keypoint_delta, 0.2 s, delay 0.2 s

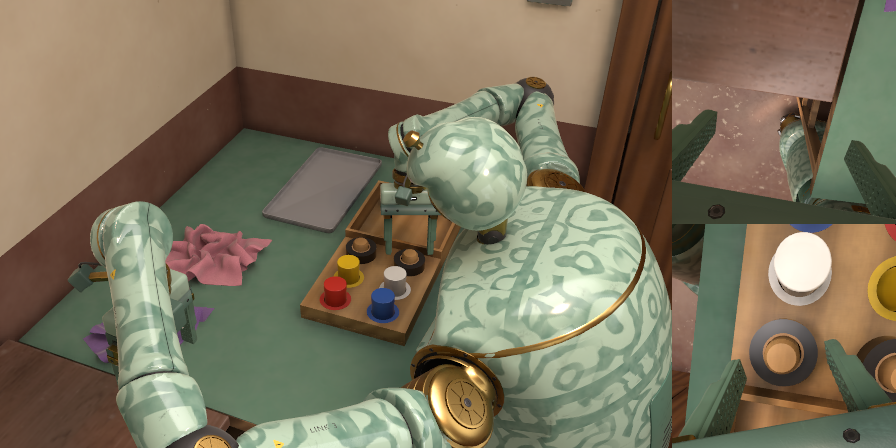R 116 881 1112, -2 97 -25, -100 -1 2, 67. L -249 731 688, 0 100 0, 47 0 88, 108. Base. Camera 955, -2 59 80, 100 3 0

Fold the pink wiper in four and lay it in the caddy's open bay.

R475452505459501508533501510 L514513547467501425525500573 B500500500
